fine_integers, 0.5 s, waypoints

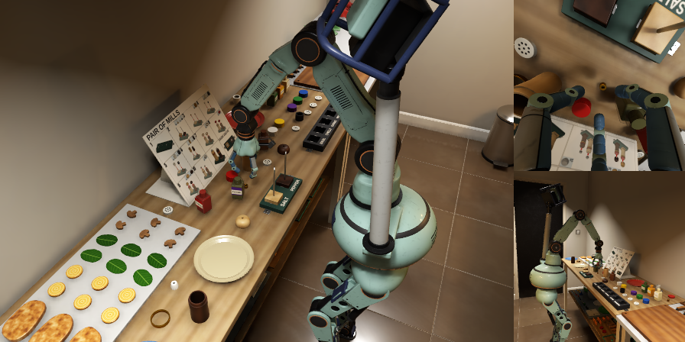R 426 -17 80, 0 -1 -100, 14 99 -1, 52, tips 0 -33 147, 30 18 146, -30 17 146. Base. Camera -110 1127 1088, 31 -71 -63, -92 -39 -1
42593,-1676,7973,-2254,-31304,102,5207,0,-3338,14669,2999,1757,14643,-2957,1671,14620,0,0,0

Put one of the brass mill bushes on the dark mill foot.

42797,-581,6832,-1356,-31415,-10,3459,0,-2557,14608,2239,1285,14588,-2250,1268,14566,-1,-21,0
